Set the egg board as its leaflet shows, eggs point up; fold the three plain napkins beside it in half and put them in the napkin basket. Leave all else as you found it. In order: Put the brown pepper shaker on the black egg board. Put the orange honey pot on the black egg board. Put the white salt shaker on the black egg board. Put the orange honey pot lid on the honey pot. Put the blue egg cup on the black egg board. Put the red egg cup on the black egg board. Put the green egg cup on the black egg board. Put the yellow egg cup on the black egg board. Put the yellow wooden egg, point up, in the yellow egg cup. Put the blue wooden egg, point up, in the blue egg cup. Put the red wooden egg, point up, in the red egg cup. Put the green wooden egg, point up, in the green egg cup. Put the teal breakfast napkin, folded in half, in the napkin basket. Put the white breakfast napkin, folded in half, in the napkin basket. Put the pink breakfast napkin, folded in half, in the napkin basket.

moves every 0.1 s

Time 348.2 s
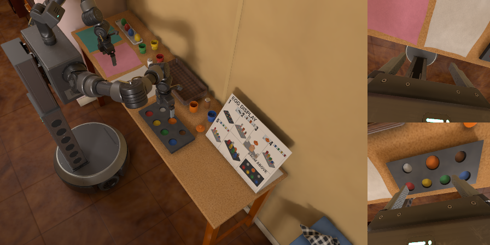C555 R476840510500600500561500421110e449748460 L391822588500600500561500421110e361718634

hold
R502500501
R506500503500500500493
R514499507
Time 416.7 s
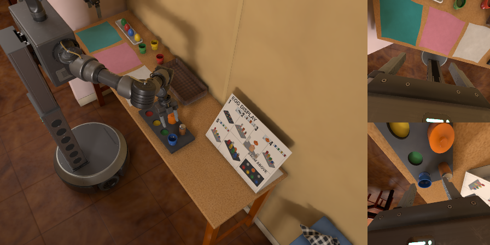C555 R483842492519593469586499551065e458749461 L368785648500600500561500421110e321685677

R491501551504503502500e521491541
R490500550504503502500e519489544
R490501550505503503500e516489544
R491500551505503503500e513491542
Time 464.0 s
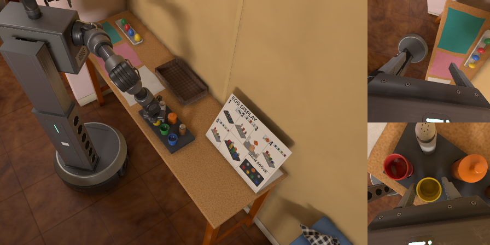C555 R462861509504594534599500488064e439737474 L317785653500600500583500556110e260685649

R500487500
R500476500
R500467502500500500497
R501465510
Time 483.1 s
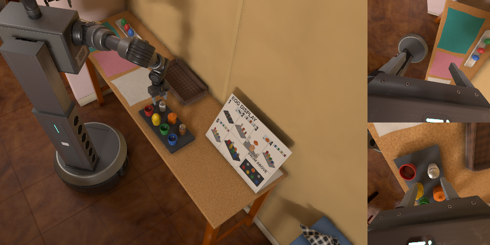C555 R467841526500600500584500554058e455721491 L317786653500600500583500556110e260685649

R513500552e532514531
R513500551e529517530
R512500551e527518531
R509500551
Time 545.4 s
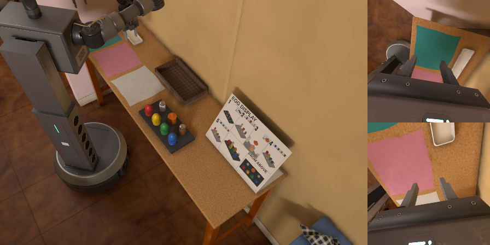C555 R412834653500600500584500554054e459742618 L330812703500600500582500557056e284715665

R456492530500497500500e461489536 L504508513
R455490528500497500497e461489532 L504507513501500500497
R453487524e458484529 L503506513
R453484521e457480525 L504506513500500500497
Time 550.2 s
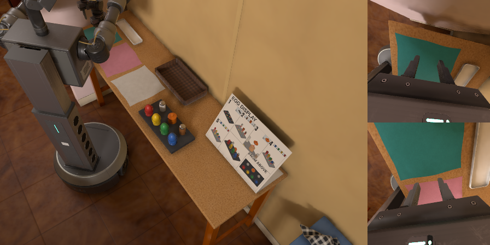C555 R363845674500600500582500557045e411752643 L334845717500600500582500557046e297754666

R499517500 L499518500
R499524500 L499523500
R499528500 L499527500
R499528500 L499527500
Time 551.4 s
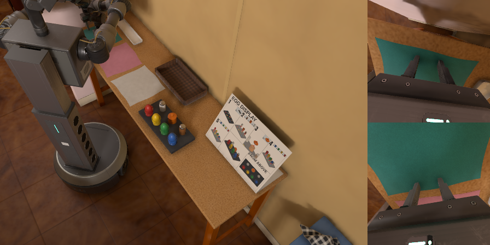C555 R363868675500600500582500557045e408769647 L333868717500600500582500557046e299772667

hold
hold
hold
hold
R500501499 L500502500
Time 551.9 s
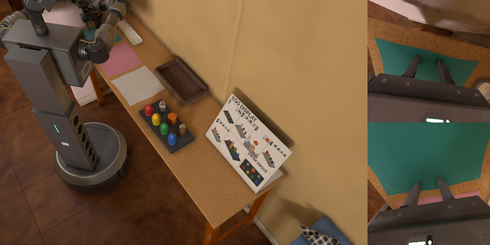C555 R363869675500600500582500557045e408769647 L333869717500600500582500557046e299772667

R500503500 L500503500
R500503500 L500503499
R500503500 L500503500
L500503500
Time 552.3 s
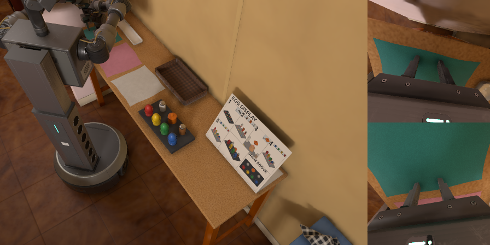C555 R363870675500600500582500557045e408770647 L333870717500600500582500557046e299773667

R500503500500500500494 L500504500500500500494
hold
hold
hold
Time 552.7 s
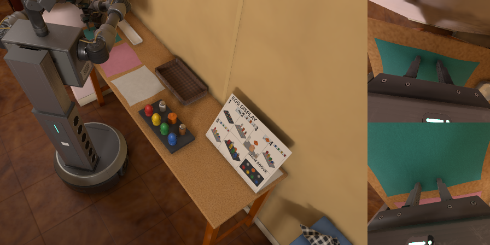C555 R363870675500600500582500557040e408770647 L333870717500600500582500557041e299773667

R500503500500500500495 L500504500499500500494
hold
hold
L500503500
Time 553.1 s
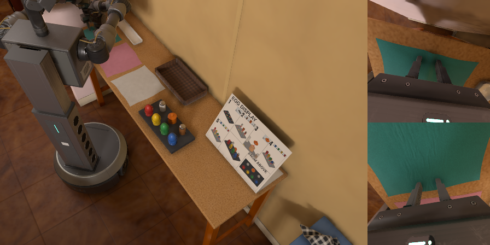C555 R363870674500600501582500557035e408770647 L333870717500600500582500557035e299773667

R500502501499500499495 L500503500500500500495
hold
R500503500500500500494 L499504500499500500494
hold
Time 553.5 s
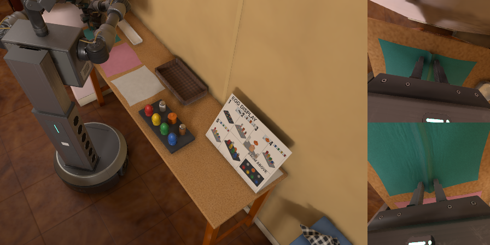C555 R363870674500600500582500557025e407770647 L333870717500600500582500557025e299773667

L500503500
hold
R501503501500500500495 L500504500500500500495
hold
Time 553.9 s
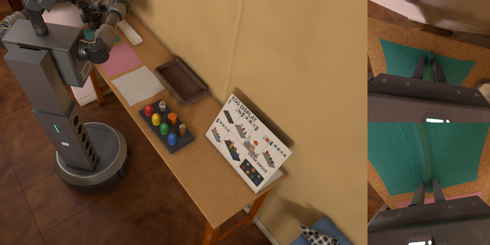C555 R363870674500600500582500557020e408770647 L333870717500600500582500557021e299773667

R501503501500500500494 L500504500500500500494
hold
hold
hold
R500502500500500500495 L500503500499501501495
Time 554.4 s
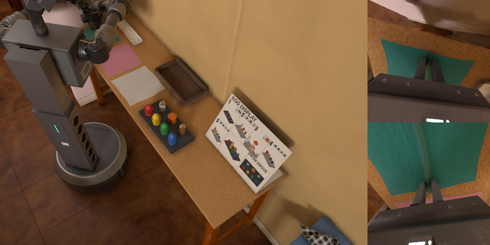C555 R363870675500600500582500557015e408770647 L333870717500600500582499557015e299773667

R500503500
R501503500500500500495 L500504500500500500495
R501503500500500500495 L500504500500500500495
hold
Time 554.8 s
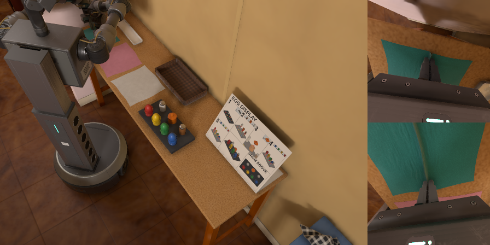C555 R363870674500600500582500557002e408770647 L333870717500600500582500557002e300773667

hold
hold
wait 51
R501501501 L498502499
R501499501 L498500499
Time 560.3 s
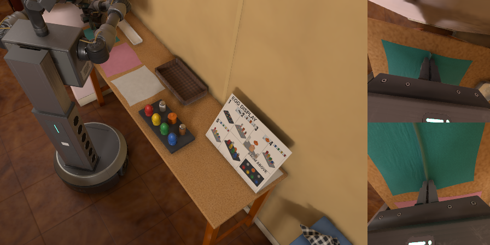C555 R363870675500600500582500557002e408770647 L333870717500600500582500557002e299773667

R500495500 L499496500
R500490500 L499490500
R500484500 L500484499
R500481499 L500481499
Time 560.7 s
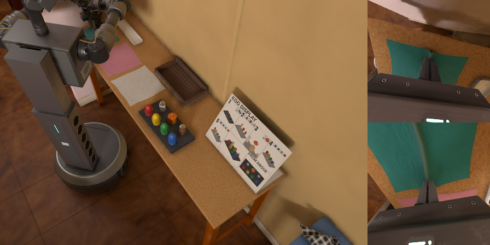C555 R363866675500600500582500557002e409767646 L333866717500600500582500557002e299770667

R500479499 L500479500
R500478500 L500478500
R500477501 L500477500
R499477500 L500477500
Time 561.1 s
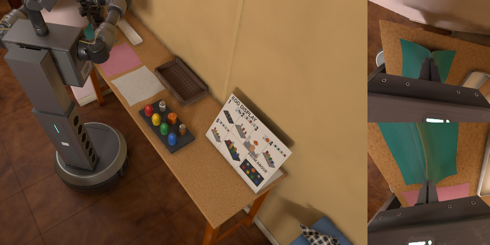C555 R363855675500600500582500557002e410761645 L333856717500600500582500557002e298762667

R499477500 L499477500
R500477499e498482497 L499477500
R500477500e499480496 L500477500
R500477500 L501477499
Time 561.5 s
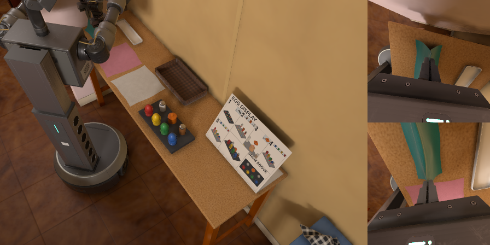C555 R363845675500600500582500557002e410753644 L333846717500600500582500557002e297755666

R500477500 L500477499
R500477500 L500478500
R500479500 L500478500
R500481500 L500481500
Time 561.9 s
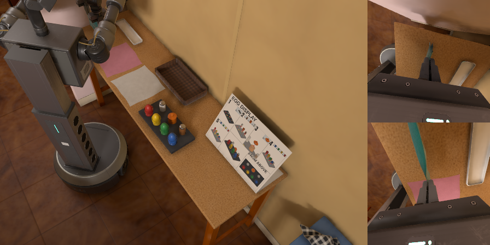C555 R363836675500600500582500557002e410747642 L333836717500600500582500557002e296749664

R500484500e497486496 L500484500
R500487500e496485496 L500488500
R499492500e496489497 L500491500
R500495500e496491497 L500495500
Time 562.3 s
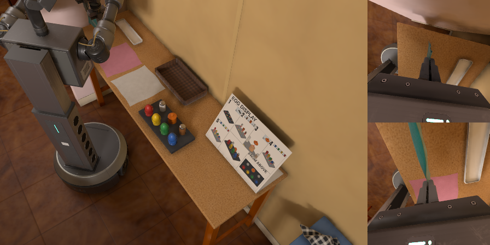C555 R362831675500600500582500557002e410741640 L333831717500600500582500557002e297745663

hold
hold
hold
hold
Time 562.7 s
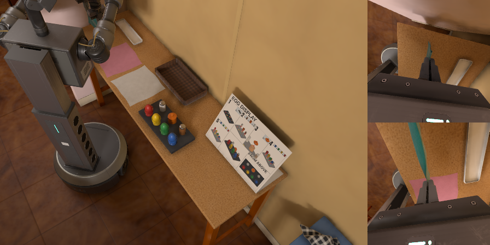C555 R363831675500600500582500557002e409740640 L333831717500600500582501557002e297745663

hold
hold
hold
hold
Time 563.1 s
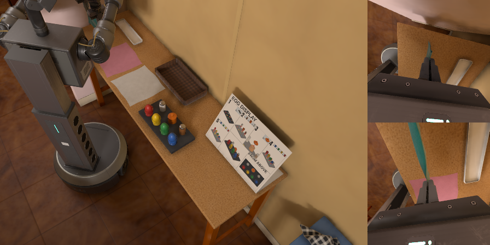C555 R363831675500600500582500557002e409740640 L333831717500600500582501557002e297745663

hold
hold
hold
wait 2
R502500500500498500500 L500499499500498499500
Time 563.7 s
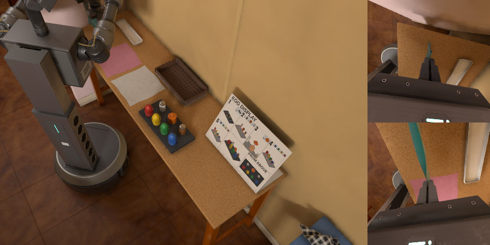C555 R363831675500600500582500557002e409740640 L333831717500600500582500557002e297745663

R504499500500497500500 L501499498500497499500
R508499501500496499500 L502498497501495499500
R513499502500493499500 L504498495501493500500
R518498504501491499500 L505498493501491499500
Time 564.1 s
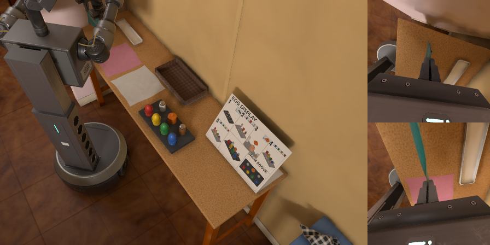C555 R366831675501600500578499562002e411740639 L334831716501600501578499563002e295744663

R521497505501489499500 L508498491501490499500
R524497505501487499500 L508497490501488499500
R526497506502486498500 L508497488501486499500
R525497507502486498500 L509497487501485499500
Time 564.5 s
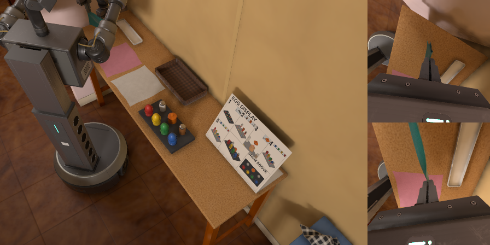C555 R376830678502600502565497576002e417738637 L337830711502600502566497575002e293742663

R525497508501486499500 L510497487501486498500
R525497508501486499500 L510497487502486499500
R524497508502486499500 L511497487502486499500
R521497508502487499500e509493493 L511497487501487499500
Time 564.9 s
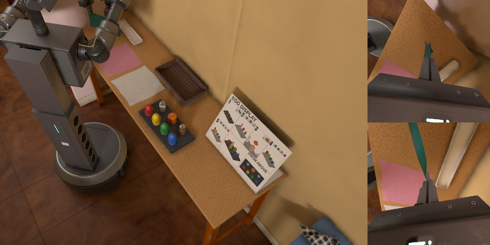C555 R386828682503600505548494588002e422736634 L342828706503600506548494587002e292741663

R519497507502489499500 L510497488501488499500
R515497506502490499500 L508498490501490499500
R512498505501492499500 L507499492501492500500
R509499504501495499500 L504499495501495500500
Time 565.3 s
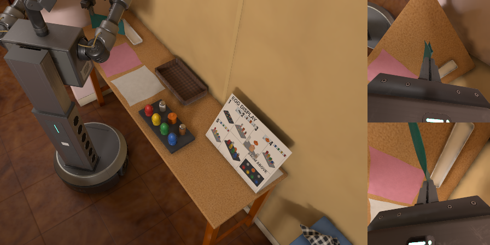C555 R394827684503600508533492594002e425734632 L346828701503600508533492594002e293741662

R505500502501497500500 L503499497500497500500
hold
hold
hold
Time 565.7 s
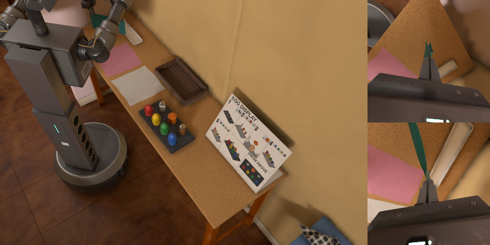C555 R395827685503600509531491594002e426734632 L346827701503600508531492595002e294740662

hold
hold
R500499500 B500500498
B500500492
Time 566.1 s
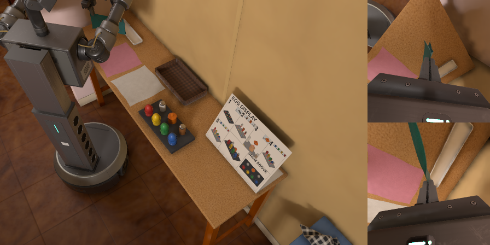C555 R395827685503600509532491594002e426734631 L347827701503600508532492594002e294740662

B500500483
L501500499 B500500473
R502500499 L503500499 B500500465
B500500457
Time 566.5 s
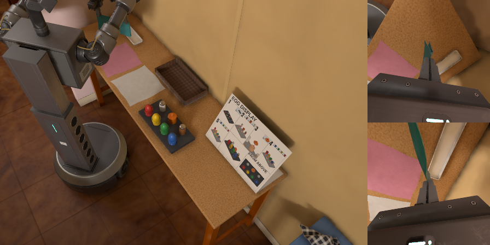C555 R405827679504600508538491592002e432734624 L358827699503600507538492592002e302741664

R501500499 L501500499 B500500449
R501500499 B500500443
B500500436
L501499499 B500500431
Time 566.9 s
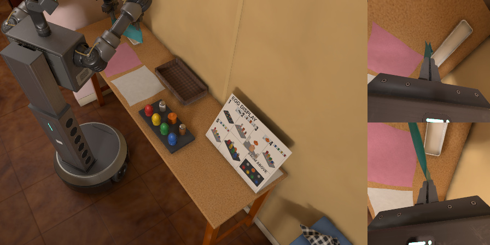C555 R426827663505600508553491584002e443734604 L383828690505600507553492584002e322741666

B500500426
B500500423
R500499499 B500500420
B500500420
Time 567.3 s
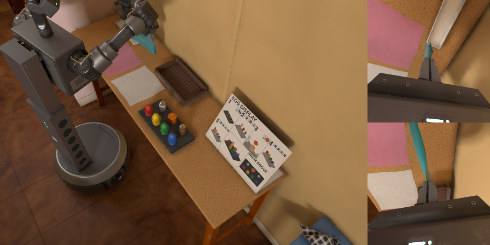C555 R452827632507600506574491567002e452734574 L418827670506600505574492567002e349741662

B500500418
B500500418
L500500499 B500500420
B500500423
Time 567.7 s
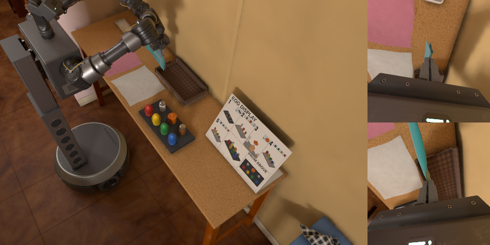C555 R467827602508600505586491550002e454734542 L441827646507600504586492550002e376741652

R499500500 B500500426
L499499501500500499500 B500500430
B500500437
B500500443
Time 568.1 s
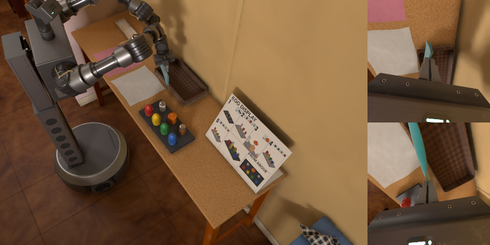C555 R475827567509600503595491528002e450734514 L461827616508600502596491528002e396741639

B500500448
L499500501 B500500456
R500500501 B500500464
B500500473
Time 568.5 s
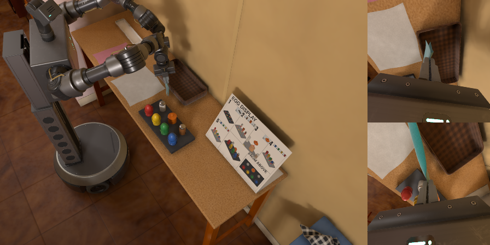C555 R476827548509600502598491516002e444734497 L468827598509600501598491516002e408741628

R499499502 L500500502 B500500483
R499499503 L499500503 B500500491
hold
hold
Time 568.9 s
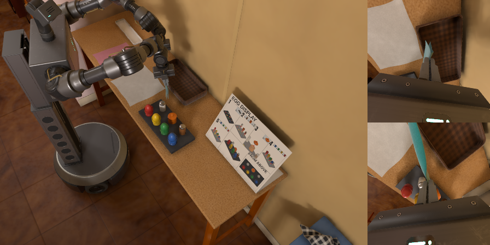C555 R476827545509600501599491514002e442734493 L469827595509600501599491514002e411740626

R500500500
hold
hold
hold
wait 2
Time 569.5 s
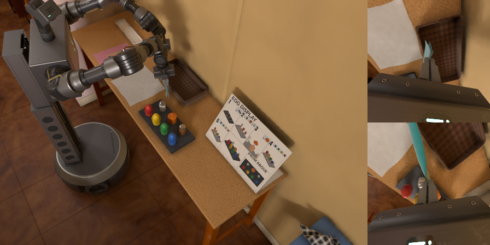C555 R476827545509600501599491514002e442734493 L469827595509600501599491514002e411740626

R502500501500499500500 L500500501500499500500
R504500502500498499500 L501500501500498499500
R507500504500497498500 L502499503501497498500
R511499506500495498500 L503499505501496497500
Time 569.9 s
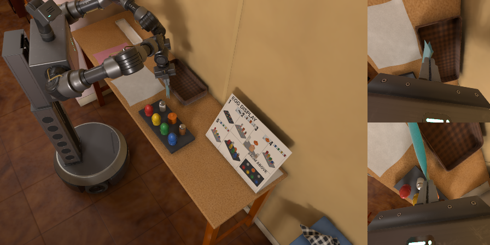C555 R478827546510599501598490516002e442735494 L469827596510599502598490516002e411740626

R515499508501494497500 L505499507501494497500
R519499511501493496500 L506500508501493496500
R522500512501492495500 L508500509501492495500
R523500514501492494500e504511508 L509500510501491495500
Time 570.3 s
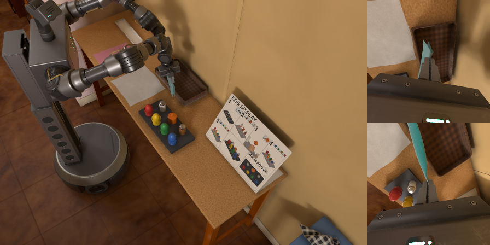C555 R485827550515599504595484526002e442736499 L472827599516599504595484526002e410741628

R523500514502492494500 L509500510501491495500
R524500514502492495500 L510500510502492495500
R524500514502492495500 L511499510502493495500
R523499515502493494500 L511499510502493494500
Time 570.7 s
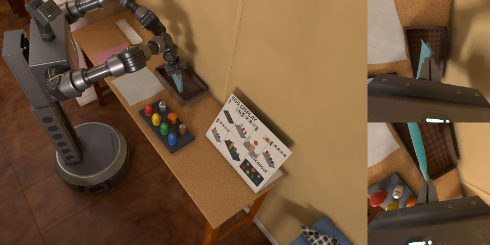C555 R494827555521597508591478536002e444741503 L475827603521597508591477536002e411742629

R523499515502493494500 L511500510503493494500
R522500515502493495500e503513509 L511500510503494495500
R522500515503494495500 L513500510503494495500
R523500514503494495500 L514500510502494495500
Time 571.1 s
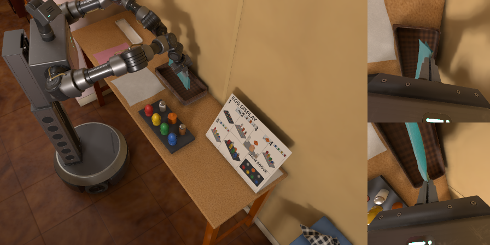C555 R505827563528595515584469545002e445746508 L481827608528595515584468544002e411743628

R525501516503494494500 L515501510503494495500
R525502518504494494500 L516502512504494494500
R526504518504495494500 L517505513504494494500
R525506516504495494500 L517506511503495494500
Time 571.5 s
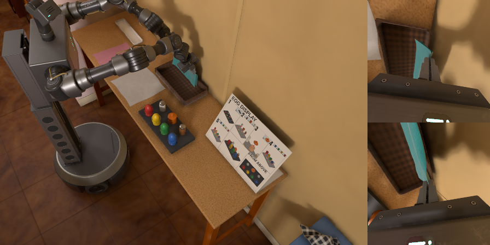C555 R516828570534592522577460550002e445752515 L488828613534591522577459550002e413746625

R520508513503496495500 L515508509503497496500
R514510509502498497500 L511509507502498497500
R508512506 L506511504
R504512504 L503513503e504516503
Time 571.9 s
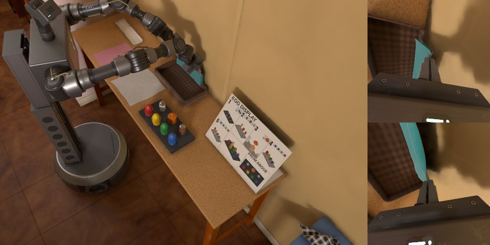C555 R523833574536589526573455551002e445760521 L493833616537589526573455551002e414751623

R501513502500500499500 L502513502
R501512501 L501512501
R500509500 L500508500
R500505499 L499505500
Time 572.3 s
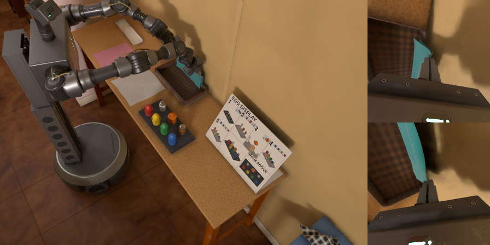C555 R523838575537589526573455552002e445763522 L494838617537589526573455551002e415756624

L499502500
hold
hold
hold
